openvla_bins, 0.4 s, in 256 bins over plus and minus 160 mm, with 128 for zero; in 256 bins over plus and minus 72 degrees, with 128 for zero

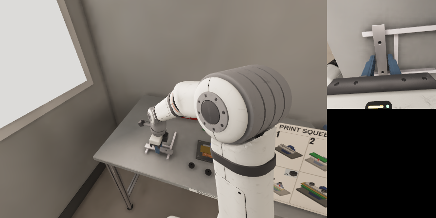R -23 201 672, 0 80 60, 30 -57 77, 30. Camera 590, 0 -80 -60

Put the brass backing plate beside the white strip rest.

128 122 124 128 128 128 81
